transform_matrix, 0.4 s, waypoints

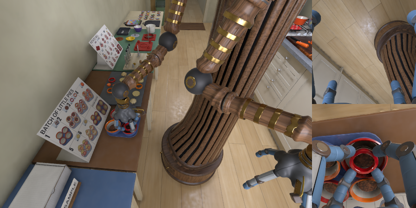R 553 23 61, 0 0 -100, 97 22 0, 53, tips 0 -36 179, 36 0 178, 0 36 179, -37 0 178. L 110 590 223, 0 0 -100, 97 -25 0, 195, tips 0 110 179, 110 0 179, 0 -110 179, -110 0 179. Base. Camera 580 623 841, -23 -66 -72, -94 34 -1
right matrix: -0.223 0.975 -0.004 0.553 0.975 0.223 0.002 0.023 0.002 -0.003 -1.000 0.061; gripper: 0.053; thumb: 0.000 -0.036 0.179; index: 0.036 0.000 0.178; middle: 0.000 0.036 0.179; ring: -0.037 0.000 0.178
left matrix: 0.251 0.968 0.003 0.110 0.968 -0.251 -0.001 0.590 0.000 0.003 -1.000 0.223; gripper: 0.195; thumb: 0.000 0.110 0.179; index: 0.110 0.000 0.179; middle: 0.000 -0.110 0.179; ring: -0.110 0.000 0.179
base: 0.000 0.000 0.000

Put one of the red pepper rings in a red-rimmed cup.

right matrix: -0.223 0.975 -0.004 0.553 0.975 0.223 0.002 0.024 0.003 -0.003 -1.000 0.068; gripper: 0.056; thumb: 0.000 -0.037 0.179; index: 0.037 0.000 0.179; middle: 0.000 0.037 0.179; ring: -0.038 0.000 0.178
left matrix: 0.251 0.968 0.002 0.110 0.968 -0.251 0.001 0.590 0.001 0.002 -1.000 0.223
